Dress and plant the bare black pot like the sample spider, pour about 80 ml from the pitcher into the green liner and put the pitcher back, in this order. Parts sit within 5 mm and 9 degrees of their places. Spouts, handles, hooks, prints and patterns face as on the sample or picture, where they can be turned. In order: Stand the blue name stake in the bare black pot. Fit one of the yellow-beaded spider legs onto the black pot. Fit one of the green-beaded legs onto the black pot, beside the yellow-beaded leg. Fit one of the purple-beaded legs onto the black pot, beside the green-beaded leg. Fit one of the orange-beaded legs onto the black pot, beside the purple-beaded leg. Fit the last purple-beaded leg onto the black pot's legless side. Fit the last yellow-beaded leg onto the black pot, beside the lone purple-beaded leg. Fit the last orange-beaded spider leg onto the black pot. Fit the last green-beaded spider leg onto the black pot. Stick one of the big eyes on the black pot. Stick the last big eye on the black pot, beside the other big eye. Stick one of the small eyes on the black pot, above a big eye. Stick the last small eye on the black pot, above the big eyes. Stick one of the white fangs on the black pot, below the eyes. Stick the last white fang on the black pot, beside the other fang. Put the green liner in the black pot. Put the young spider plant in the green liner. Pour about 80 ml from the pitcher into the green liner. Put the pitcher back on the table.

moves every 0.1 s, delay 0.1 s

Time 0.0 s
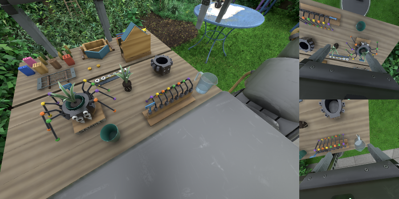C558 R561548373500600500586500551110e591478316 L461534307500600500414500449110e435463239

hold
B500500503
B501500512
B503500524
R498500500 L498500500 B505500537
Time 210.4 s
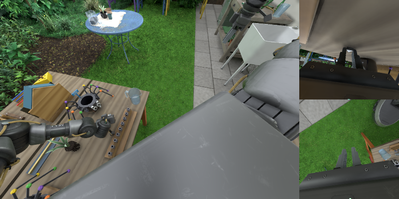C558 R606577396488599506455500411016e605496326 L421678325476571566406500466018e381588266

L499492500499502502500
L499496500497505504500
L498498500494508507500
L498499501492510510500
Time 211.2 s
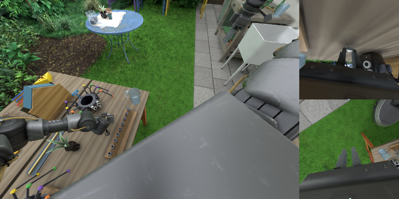C558 R606577396488599506455500411016e605496326 L419675326476575561403479488018e381585268

L496499500489513512500
L495499500490513513500
L495498500490513513500e512488515
L495497501489513512500
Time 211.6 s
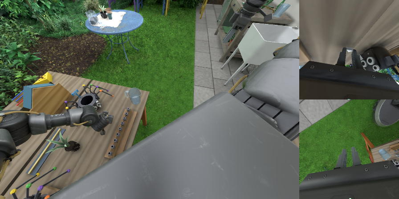C558 R606577396488599506455500411016e605496326 L418675326473579555408462509018e384581272

L494496501489513512500
L494497500489513512500
L494496500489514512500
L493496500489514512500
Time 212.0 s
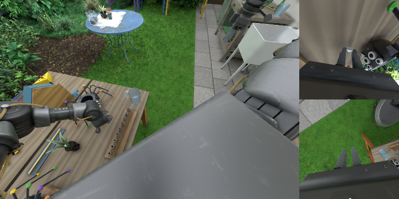C558 R606577396488599506455500411016e605496326 L415674326469582548419451532018e388577277

L493496501489514512500
L493497501489513512500
L493496501489513512500e509498506
L493496501489513512500
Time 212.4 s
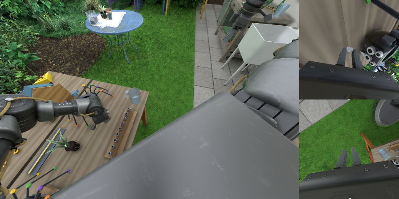C558 R606577396488599506455500411016e605496326 L413672326464583542435445553018e392573281

L494496501489513511500
L493496502490514511500
L493497501489514511500
L494498501489513511500
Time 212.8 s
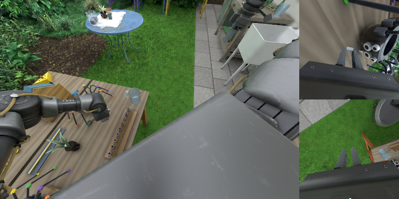C558 R606577396488599506455500411016e605496326 L410671327459583537455446571018e396571284

L494497502489513512500
L494498502489514512500
L494499502489514511500
L495500502489514511500
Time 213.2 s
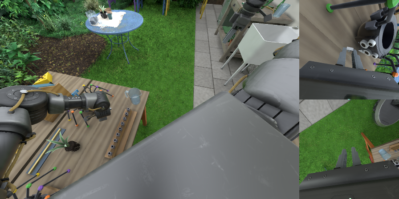C558 R606577396488599506455500411016e605496326 L408670327452581533478453586018e401569287

L495500503489514511500e511503504
L495500503489514511500e510506503
L495501502489514511500
L496502503490514511500
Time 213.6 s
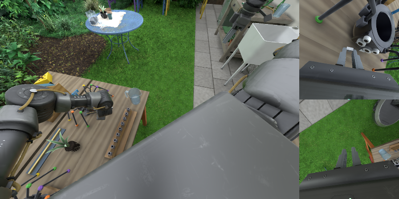C558 R606577396488599506455500411016e605496326 L406670329446579530501465594018e406570289

L497502503489514511500e511507502
L497502503489514510500
L497503503489514510500
L497504503490514510500e510509501
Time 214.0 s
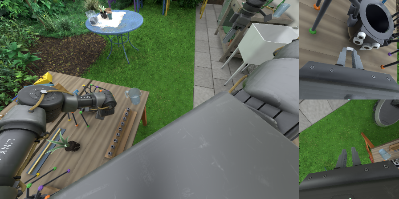C558 R606577396488599506455500411016e605496326 L404671330441575530524481595018e410573290

L498504503491513510500e505513498
L498503503492511508500e503511498
L498503503494508506500
L498502502496506504500
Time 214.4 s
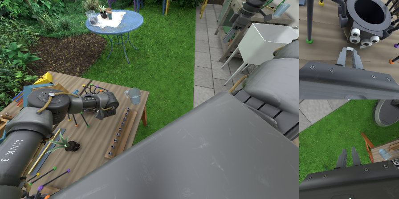C558 R606577396488599506455500411016e605496326 L404672331437571531541497591018e413576290

Le498504498
hold
L499500500
hold
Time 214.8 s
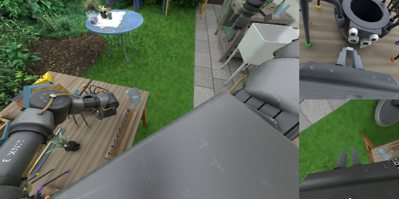C558 R606577396488599506455500411016e605496326 L403673332436571531544500590018e413578289

hold
hold
L494501504501499501500e496505497
L487502508e492507495
L484502508501499501500
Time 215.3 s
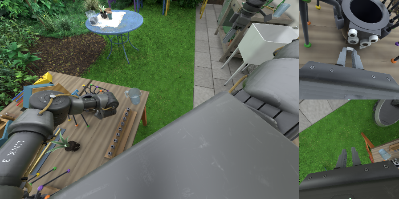C558 R606577396488599506455500411016e605496326 L402673333436570531544500590018e413578289

L488500506
L492500503
L496500502
L497500502
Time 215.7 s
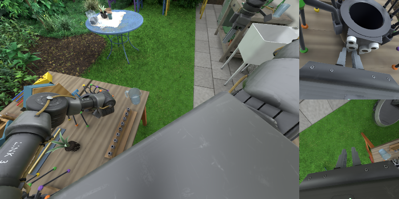C558 R606577396488599506455500411016e605496326 L398674335435569531543500590018e411580288

hold
hold
hold
L498500501500500500509
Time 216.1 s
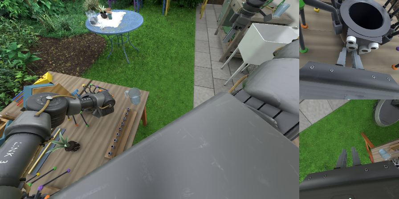C558 R606577396488599506455500411016e605496326 L398674335435569531543500590018e410580288

hold
L497500501500500500509
L497500501500500500510
L497500501500500500509
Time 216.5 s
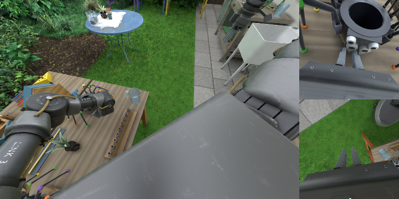C558 R606577396488599506455500411016e605496326 L397674335435569531543500590026e410579288

L498500501
hold
hold
hold
